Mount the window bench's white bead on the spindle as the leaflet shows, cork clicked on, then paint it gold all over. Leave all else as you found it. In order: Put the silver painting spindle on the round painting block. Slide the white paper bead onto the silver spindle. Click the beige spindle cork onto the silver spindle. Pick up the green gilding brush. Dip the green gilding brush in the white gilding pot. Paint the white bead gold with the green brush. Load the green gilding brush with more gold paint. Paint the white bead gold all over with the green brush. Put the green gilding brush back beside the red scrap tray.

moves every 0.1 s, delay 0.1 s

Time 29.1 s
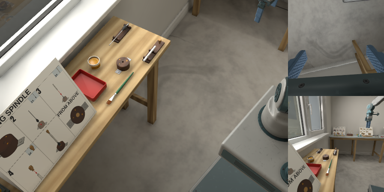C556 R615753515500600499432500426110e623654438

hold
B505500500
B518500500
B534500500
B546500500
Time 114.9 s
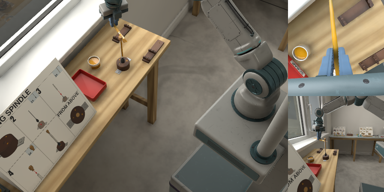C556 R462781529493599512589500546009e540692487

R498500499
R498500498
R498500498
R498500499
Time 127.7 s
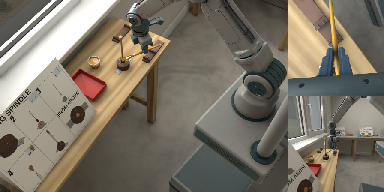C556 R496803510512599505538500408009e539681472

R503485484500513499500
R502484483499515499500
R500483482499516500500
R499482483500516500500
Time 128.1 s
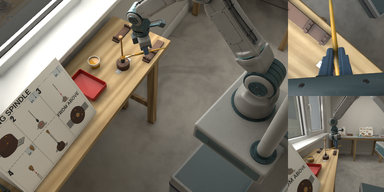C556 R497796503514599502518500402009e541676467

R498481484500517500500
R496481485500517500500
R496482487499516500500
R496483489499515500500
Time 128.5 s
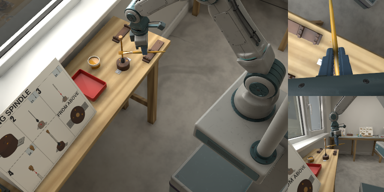C556 R495788496514599499493500400009e543672461

R496485492500514500500
R496486494500512500500
R497489497500510500500
R498491501500508500500
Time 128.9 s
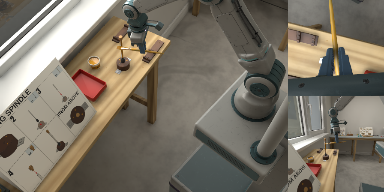C556 R494782494513599497475500403009e544670458

R500495502500505500500
R501498502
R501500502
R501500503
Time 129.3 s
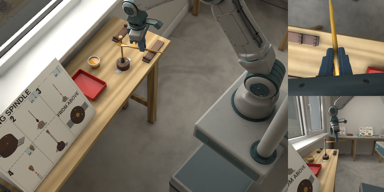C556 R494781494513599496470500404009e545670458

R501500503
R501500503
R501500502
R501500502
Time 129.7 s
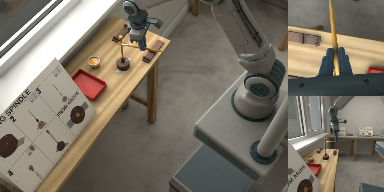C556 R494781496513599496470500404009e545670459

R501500502
R500500503
R500500502
hold
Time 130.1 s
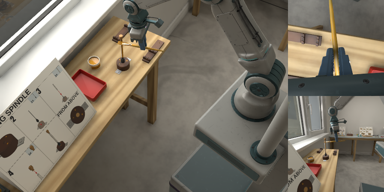C556 R494781497513599496470500404009e545670459

hold
hold
hold
R500501501
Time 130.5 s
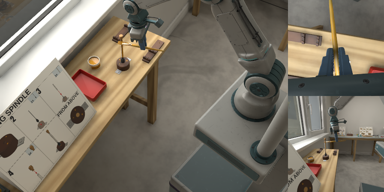C556 R494781497513599496470500404009e545670459

R501502501
R501503501
R501503501
R500501501
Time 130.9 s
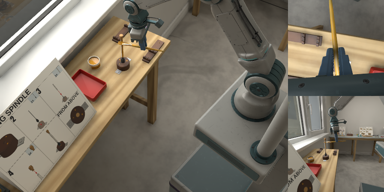C556 R495782497513599496471500404009e544670460

R500498501
R500496501
R500496500
R500497500
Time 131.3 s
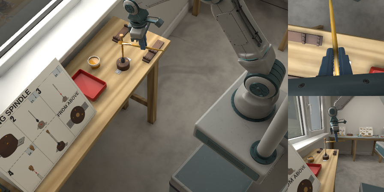C556 R495781497513599496471500404009e545670459

R500497500
R500499500
R500502500
R500505500
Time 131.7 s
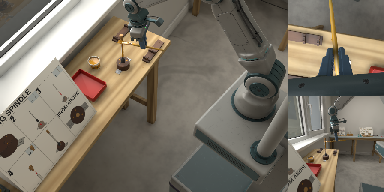C556 R495781497513599496471500404009e545670459

R500506500
R500506500
R500506500
R501507500
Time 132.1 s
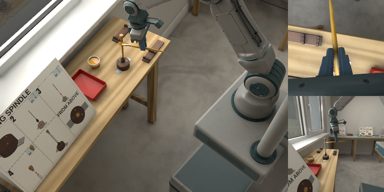C556 R494783497513599496471500404009e544671460

R501507500
R500507500
R500507499
R500507499
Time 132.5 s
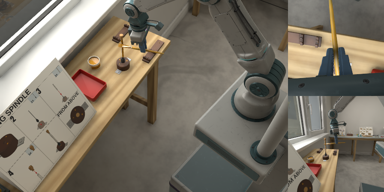C556 R494786497513599496471500404009e543672461

R500506500
R500506500
R500507500
R500507500
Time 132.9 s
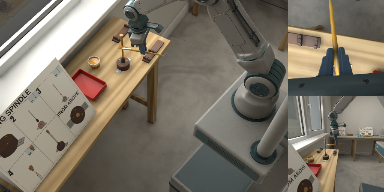C556 R494789497513599496471500404009e541673461

R500506500
R500506500
R500507500
R500507500
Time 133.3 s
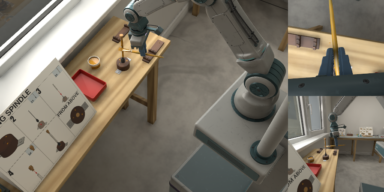C556 R494792497513599496471500404009e540674462

R500507499
R500506499
R500506500
R500506500
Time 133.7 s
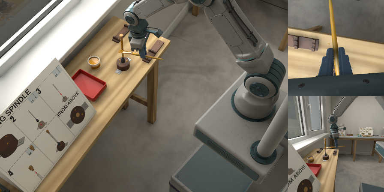C556 R494795496513599496471500404009e539676463

R500507500
R500507500
R500507500
R500506500
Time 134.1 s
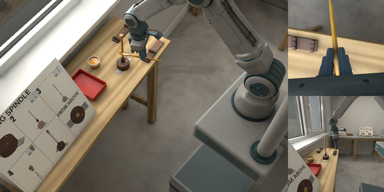C556 R494798496513599496471500404009e538677463

R500506500
R500507500
R500507500
R500507500
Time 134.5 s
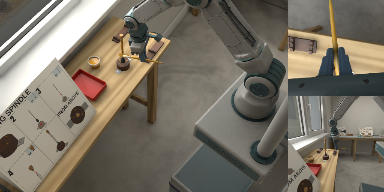C556 R494801496513599496471500404009e536679464

R500506499
hold
R500501500
hold
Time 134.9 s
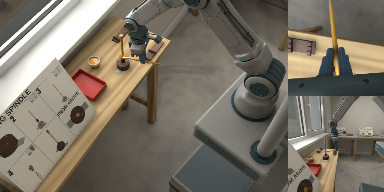C556 R494803496513599496471500404009e536680464

hold
hold
R500502500
R500504500
